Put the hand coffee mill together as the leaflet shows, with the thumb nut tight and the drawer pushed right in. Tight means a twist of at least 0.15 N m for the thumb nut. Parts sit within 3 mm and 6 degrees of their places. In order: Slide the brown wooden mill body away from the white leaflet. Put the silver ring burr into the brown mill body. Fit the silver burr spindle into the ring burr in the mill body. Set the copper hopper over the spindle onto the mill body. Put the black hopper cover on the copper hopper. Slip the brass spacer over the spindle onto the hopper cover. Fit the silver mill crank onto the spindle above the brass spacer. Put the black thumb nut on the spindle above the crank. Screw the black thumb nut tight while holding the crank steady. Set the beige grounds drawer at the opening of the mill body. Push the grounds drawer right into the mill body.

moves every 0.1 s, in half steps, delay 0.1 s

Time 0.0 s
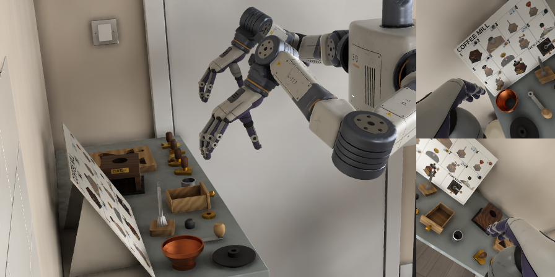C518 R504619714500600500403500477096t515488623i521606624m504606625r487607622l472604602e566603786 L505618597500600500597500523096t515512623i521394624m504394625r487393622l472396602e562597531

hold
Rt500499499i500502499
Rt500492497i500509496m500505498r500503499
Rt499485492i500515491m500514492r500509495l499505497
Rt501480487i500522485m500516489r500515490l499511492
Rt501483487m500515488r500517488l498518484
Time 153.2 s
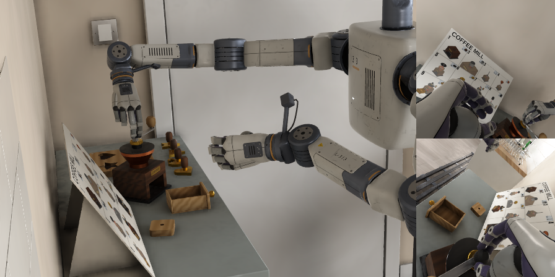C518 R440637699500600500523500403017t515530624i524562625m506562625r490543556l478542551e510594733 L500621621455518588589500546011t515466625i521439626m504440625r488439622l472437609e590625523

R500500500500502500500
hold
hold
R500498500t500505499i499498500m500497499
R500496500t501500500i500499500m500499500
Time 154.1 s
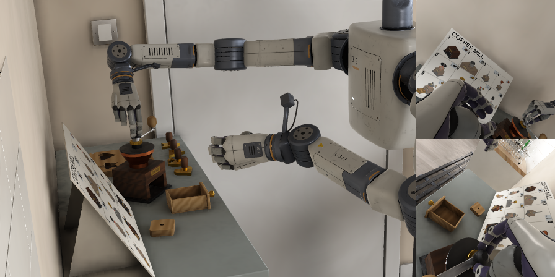C518 R440636699500600500522500402024t515526624i524565625m506565626r490543556l478541551e510593734 L500621621455518588589500546011t515466625i521439626m504440625r488439622l472437609e590625523

Rt500496500m500505500r500499504l500499504
Rr500497504l500499503
Rt500501500r500498504l500499504
Rt500501500r500499505l501499504
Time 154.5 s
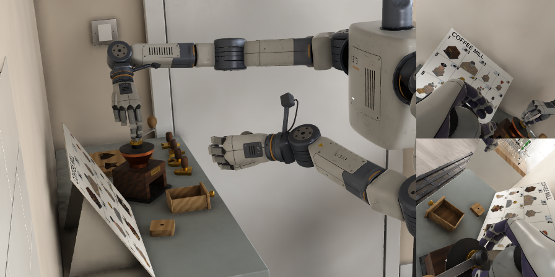C518 R440636699500600500522500402037t515521624i524572625m506572626r490540562l478540555e510593734 L500621621455518588589500546011t515466625i521439626m504440625r488439622l472437609e590625523

R501488499t500489500i500512500m500512500 L503500486t500511500i500490500m500489500r500491500l500490500
R501468499t500477500i500523500m500523500 L509500462t500520500i500483500m500484500r500485500l499483500
R512460492500500503500t500472499i499526500m500526500l500500501 L514500441i500483500
R532470479498498507500t500480499m500520499e522494556 L517500436m500490500r500489500l501491500
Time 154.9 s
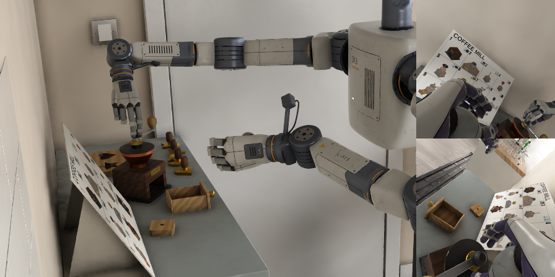C518 R440632699500600500522500402068t515506625i524589626m507589626r490540566l479539559e511592735 L501621616455518587589500546037t515480625i521427626m504428625r487428622l472425609e596621520

R548484470498498510500 L515498437l501496500e562470476
R561500463497500514500i500504500 L514500441
R574522454495500518500 L512500443
R582540447493500520500 L509500457
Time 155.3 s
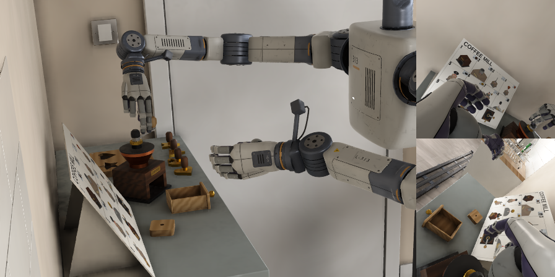C518 R450630692491600499523501403096t515491624i523602625m507603625r490540566l479539560e519594752 L504621603455518588589500546050t515486625i521421626m504421625r487420622l472419609e609615515

R583550446493500520500 L505500479
R579558450492500521500
R576568452493498522500e542518546
R568576456493498522500
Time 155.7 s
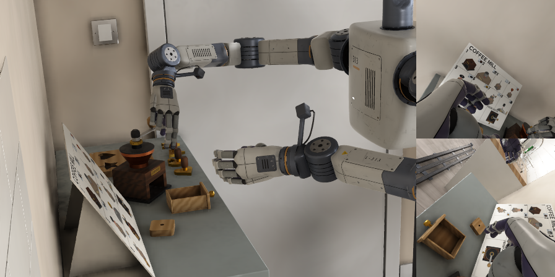C518 R467641681476597495523500403096t515491624i524603625m507603625r490540566l479539560e528600764 L505621598455518588589500546050t515486625i521421626m504421625r487420622l472419609e611613515

R560582462493500522500
R547580471493500520500
R529568484495498515500
R513546493497498508500
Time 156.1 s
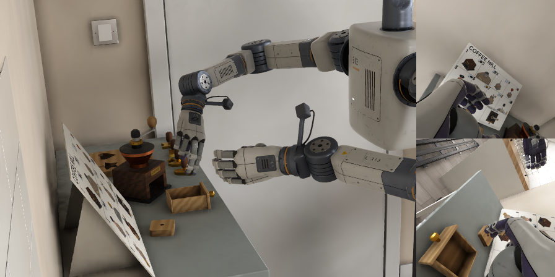C518 R478657673461592491523500403096t515491624i524603625m507603625r490540566l479539560e534605768 L505621598455518588589500546050t515486625i521421626m504421625r487420622l472419609e611613515

hold
R501504499
R500500500
hold
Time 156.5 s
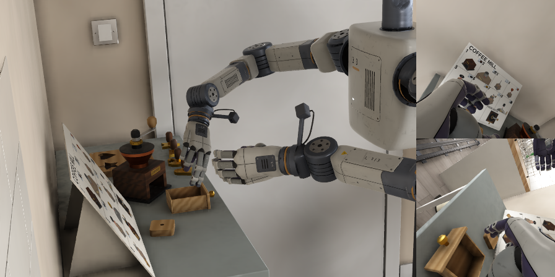C518 R478661673459591490524500403096t515491624i524603625m507603625r490540566l479539560e534606768 L505621598455518588589500546050t515486625i521421626m504421625r487420622l472419609e611614515

hold
hold
R497502500
hold
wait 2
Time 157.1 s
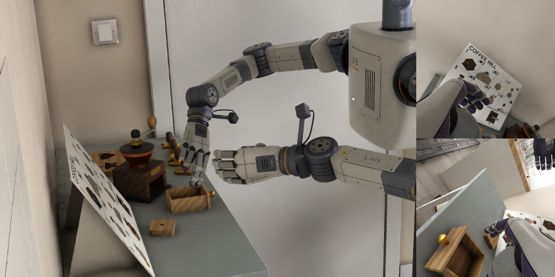C518 R478661673459591490524500403096t515491624i524603625m507603625r490540566l479539560e534606768 L505621598455518588589500546050t515486625i521421626m504421625r487420622l472419609e611614515

R500520500e500498497
R501542499e500506494
R501554499e499514493
R501552499
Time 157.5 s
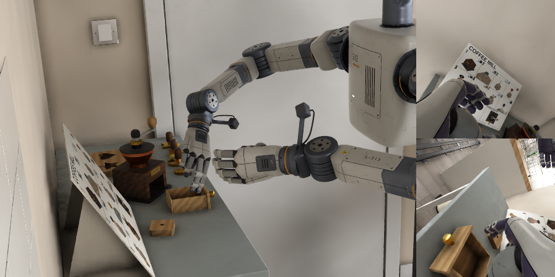C518 R478668673460591490524500403096t515491624i524603625m507603625r490540566l479539560e534607767 L505621598455517588589500546050t515486625i521421626m504421625r487420622l472419609e611613515

R500544500
R500536500
R500522500
R500508500
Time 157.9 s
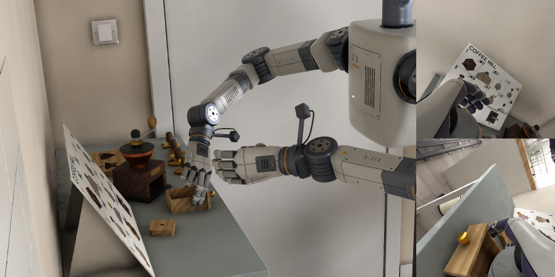C518 R478676673459591490524500403096t515491624i524603625m507603625r490540566l479539560e534610765 L505621598455518588589500546050t515486625i521421626m504421625r487420622l472419609e611613515

hold
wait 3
R500498500
hold
hold
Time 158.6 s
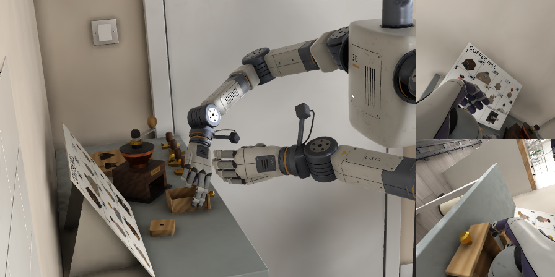C518 R478676673459591490524500403096t515491624i524603625m507603625r490540566l479539560e534610765 L505621598455518588589500546050t515486625i521421626m504421625r487420622l472419609e611613515

hold
Rt500515500i500487500m500488500
R500502500501498501500
Rt500513500i500489500m500488500
R501502499500500500500t500500501i500501500m500488500
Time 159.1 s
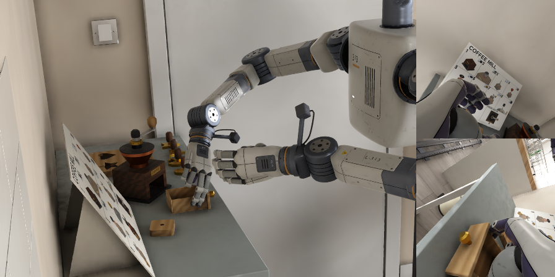C518 R478676673459591490525500403075t515502624i523592625m507593625r490540566l479539560e534610765 L505621598455518588589500546050t515486625i521421626m504421625r487420622l472419609e611613515

Rt500506500i500497500m500498500
R500500500500502500500t501516500i500493501m500497500r500500498l500501498
Rt501525499i500490501m500495500r500500497l501500497
Rt501524499i499489501m500491500l501501497
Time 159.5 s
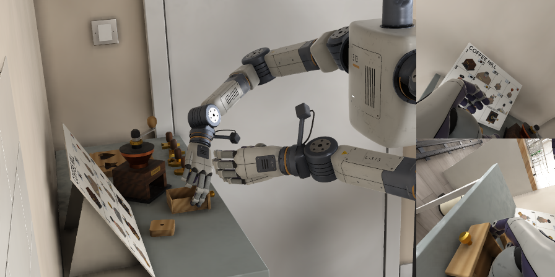C518 R478676672459591490524500403074t515503624i524592625m507592625r490540565l478539558e534610765 L505621598455518588589500546050t515486625i521421626m504421625r487420622l472419609e611613515

Rt501522499i499488500r500500497l501501497
Rm499490499r500500497
R500500500r500500497l500500498
R500496500r500500497l500500498
R498484504
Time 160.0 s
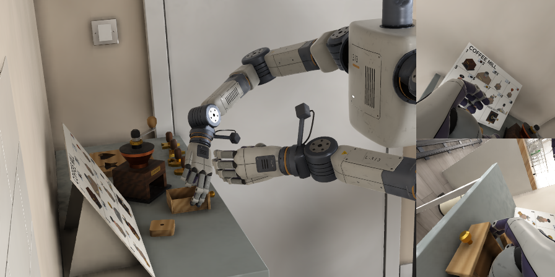C518 R478676672459591490524500403073t515504624i523592625m506592625r490540561l479540554e534610765 L505621598455518588589500546050t515486625i521421626m504421625r487420622l472419609e611613515

R497472508500502500500m500491499r500501497l500501498
R494474517499514499500
R492484524499526496500
R490492525500534494500r500501498l500501499
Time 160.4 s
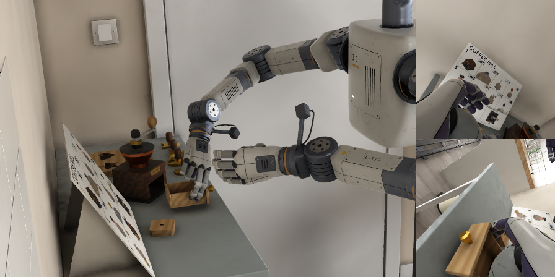C518 R478672675459591492517500401073t515504624i523592625m506592625r490541558l479541552e535608768 L505621598455517588589500546050t515486625i521421626m504421625r487420622l472419609e611613515

R488496525500538494500
R489498524500540494500
R490500525500540494500r499502499
R490500525499538496500
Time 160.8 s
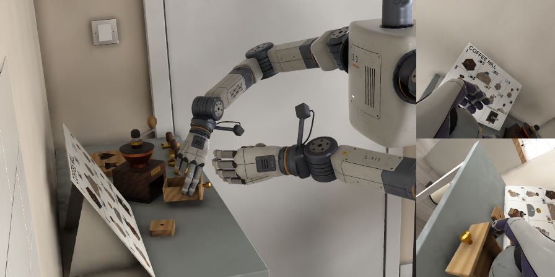C518 R475671681463593503490500401073t515504624i523592625m506592625r490542556l478542551e538607770 L505621598455518588589500546050t515486625i521421626m504421625r487420622l472419609e611613515

R491500522499534496500
R494500514499522496500
hold
hold
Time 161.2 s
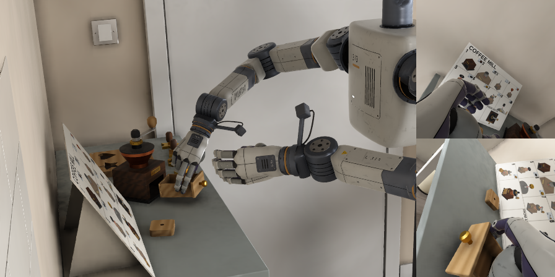C518 R474671685467594510470499405073t515504624i523592625m506592625r490543556l478542551e539608771 L505621598455518588589500546050t515486625i521421626m504421625r487420622l472419609e611613515

hold
hold
hold
R501500499
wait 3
R491502505503500500500
R483506511
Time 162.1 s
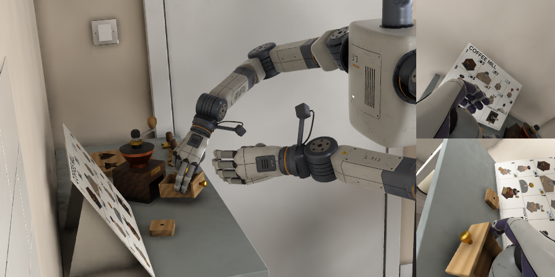C518 R474671685467594510470500404073t515504624i523592625m506592625r490543556l478542551e538608771 L505621598455518588589500546050t515486625i521421626m504421625r487420622l472419609e611613515

R481508509
R484510506
R487508507
R487506509
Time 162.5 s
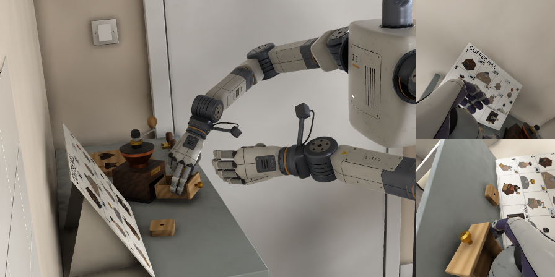C518 R470673686467594511470501404073t515504624i523592625m506592625r490543556l478542551e538608770 L505621598455518588589500546050t515486625i521421626m504421625r487420622l472419609e611613515

R487502509e496492498
R488500511
R493500510500504500500
R498502507500508500500
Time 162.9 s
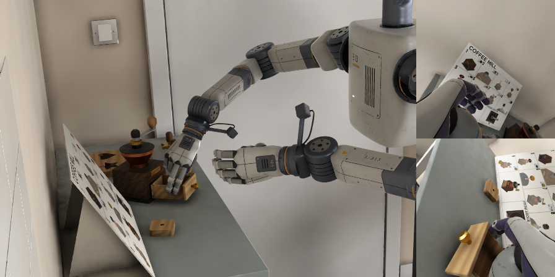C518 R468674688467594511470501405073t515504624i523592625m506592625r490543556l478542551e537607770 L505621598455518588589500546050t515486625i521421626m504421625r487420622l472419609e611613515

R496500501501514501500
R489500497501520501500
R483502496503518503500
R482502501504510504500
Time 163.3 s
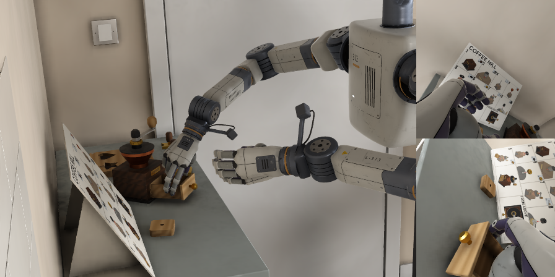C518 R466674688467593514460500408073t514505624i524592625m507593625r490543556l478542551e536609768 L505621598455517588589500546050t515486625i521421626m504421625r487420622l472419609e611613515

R479502503504504504500
R477502505504502507500
R474500507
R474500510501500504500
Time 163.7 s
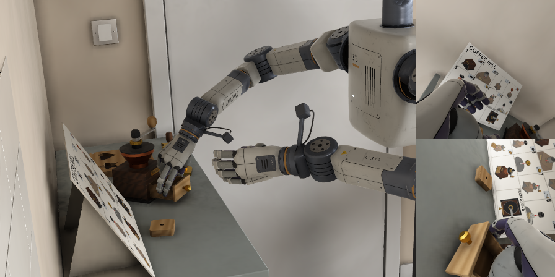C518 R462674689464591518457501410073t515504624i524592625m506592625r490543556l478542551e535610767 L505621598455518588589500546050t515486625i521421626m504421625r487420622l472419609e611613515

R483500508
hold
hold
R500498500t501516500i499491501m500493500
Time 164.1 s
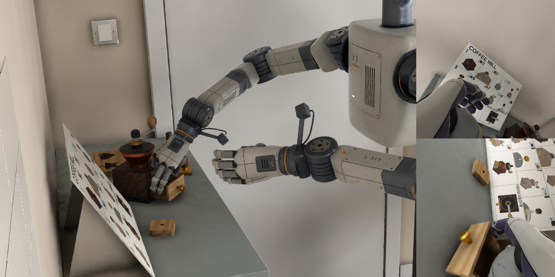C518 R459674690463591518458501409073t515504624i524592625m506592625r490543556l478542551e535610767 L505621598455518588589500546050t515486625i521421626m504421625r487420622l472419609e611613515

Rt500505500i500497500m500497500
Rt500499500i500501500m500501500
R501494499t500497500i500503500m500503500
R507482496t500496500i500505500m500505500
R513468493t500490500i500508500m500508500r500498504l501498503
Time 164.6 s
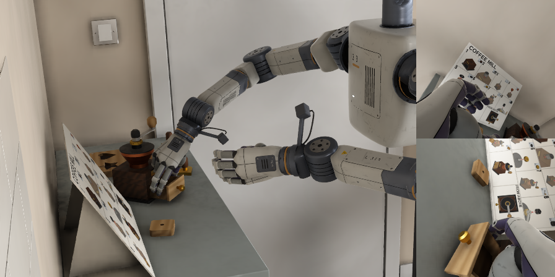C518 R459672690463591518458501409080t515501624i524596625m506595625r490543556l478542551e535609767 L505621598455518588589500546050t515486625i521421626m504421625r487420622l472419609e611613515

R519458491t500493500i500504500m500504500r500499503l500499503
R519456491r500498507l501498505
R512472495r500499504l500499503
Rl500500503
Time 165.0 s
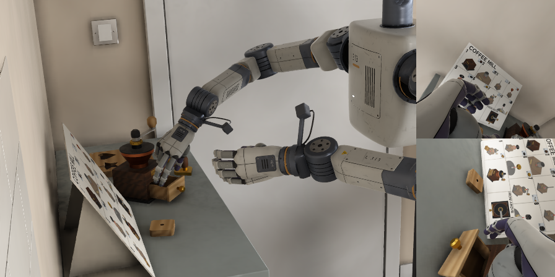C518 R462664689462591518458501409091t515494624i524600625m507600625r490541562l479540556e536607769 L505621598455517588589500546050t515486625i521421626m504421625r487420622l472419609e611613515

Rr500500502l500500502
Rr500500502
R506500497501498501500t500506500i500493500m500494500r500499503l501499502
R525502488502492509500t500512500i500487500m500488500
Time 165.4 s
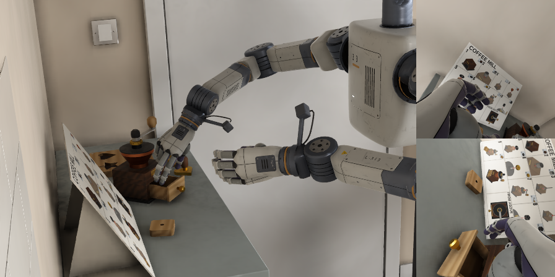C518 R463664688462591518458501409088t515495624i524598625m507598625r490540564l478539558e536607769 L505621598455518588589500546050t515486625i521421626m504421625r487420622l472419609e611613515

R546508479505486514500t500512500i500488500m500488500
R558514474505484517500t500511500i500488500m500488500r500500501
R555520477505484517500t500511500i500488500m500488500
R536532486502488511500t500501500i500499500m500499500
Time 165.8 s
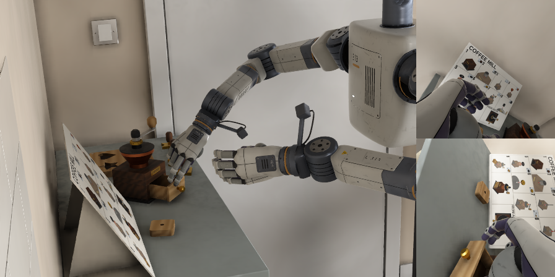C518 R473667684450585517468500405056t515510625i524581625m506582625r490540566l479539559e539609771 L505621598455517588589500546050t515486625i521421626m504421625r487420622l472419609e611613515

R514540495503494506500t501507500i500497500m500497500r500501499l500500499
R496536501t500503500i500497500m500496500r500501500l500500501
R484524506500500500500m500495500
R474512513i500499500m500499500l500500501
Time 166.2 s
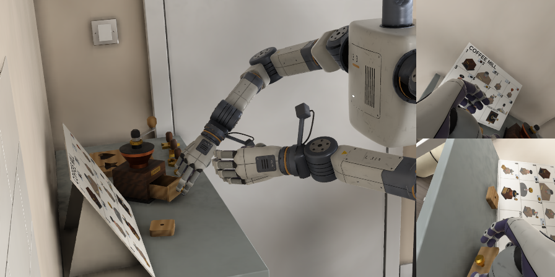C518 R473674684448584516470500405047t515515625i524577625m506578625r490541566l479539560e540612770 L505621598455518588589500546050t515486625i521421626m504421625r487420622l472419609e611613515

R468504516t500509499i500496499m500497499r500500499l500500498
R464500517t500502500i500499500m500499500r500499500l500500499e489486497
R461502520t500505500i500497500m500496500r500500499
R458500519t500497500i500502500m500500501r500500501
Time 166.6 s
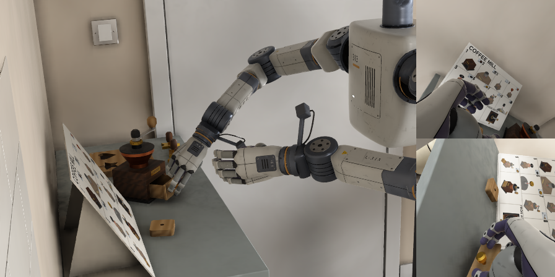C518 R466674687448584516470500405041t515519624i524575625m506576625r490540566l478539559e538610770 L505621598455518588589500546050t515486625i521421626m504421625r487420622l472419609e611613515

R461502520i500501500
R468500516
R475500512t499498500m500501500
R481500509
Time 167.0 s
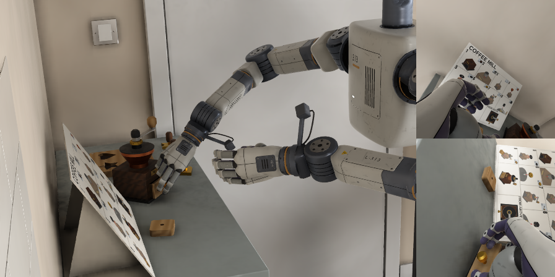C518 R459674690448584516470500405044t516517624i524576625m506576626r490540566l478539559e537609769 L505621598455518588589500546050t515486625i521421626m504421625r487420622l472419609e611613515

R483500508
hold
Rt496499500
hold
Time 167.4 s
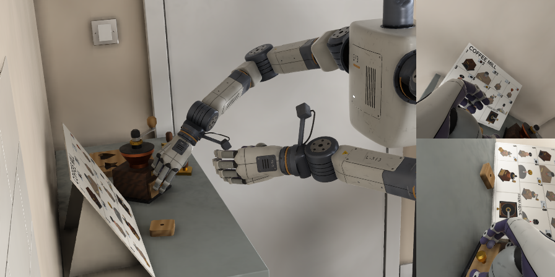C518 R457674691448584516470500405044t518517624i524576625m507576625r490540566l478539559e536609768 L505621598455517588589500546050t515486625i521421626m504421625r487420622l472419609e611613515

Rt495500500
R497500503t494493500i500506500m499507500
R512498495t493490500i500508500m499510500
R529494487t493488500
R546480479t495491499m500503499
R553462475t502499500m500499500
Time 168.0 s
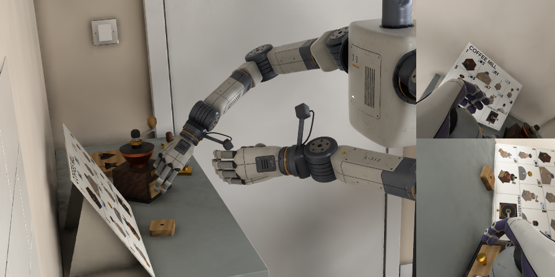C518 R461673689448584516470500405062t512507624i524583625m506586625r490540566l478539559e538609770 L505621598455518588589500546050t515486625i521421626m504421625r487420622l472419609e611613515

R549438477t503503500
R541420479t503504500
R535410482
R535414485t501501500
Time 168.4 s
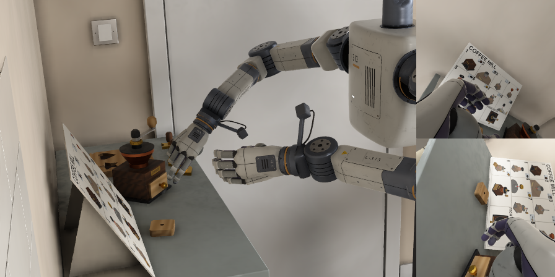C518 R471659684448584516470500405060t514509624i524584625m506584625r490540566l478539559e540604772 L505621598455517588589500546050t515486625i521421626m504421625r487420622l472419609e611613515

R529428487
R520448490
R510472493
hold
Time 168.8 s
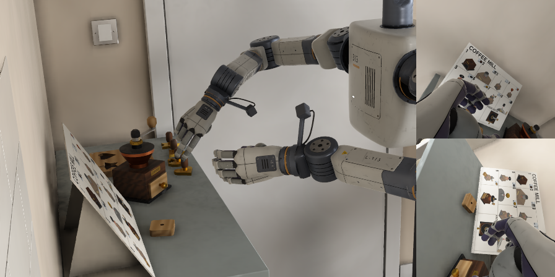C518 R476646682448584516470500405060t515509624i524584625m506584625r490540566l478539559e540601773 L505621598455517588589500546050t515486625i521421626m504421625r487420622l472419609e611613515

hold
hold
hold
hold
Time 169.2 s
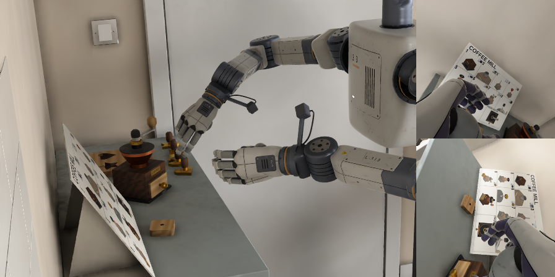C518 R477645682448584516470500405060t515509624i524584625m506584625r490540566l478539559e540601773 L505621598455518588589500546050t515486625i521421626m504421625r487420622l472419609e611613515

hold
hold
hold
hold
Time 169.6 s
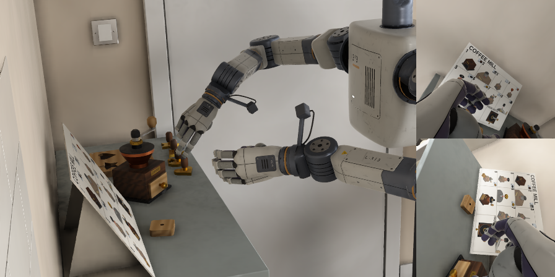C518 R476646682448584516470500405060t515509624i524584625m506584625r490540566l478539559e540601773 L505621598455518588589500546050t515486625i521421626m504421625r487420622l472419609e611613515

done
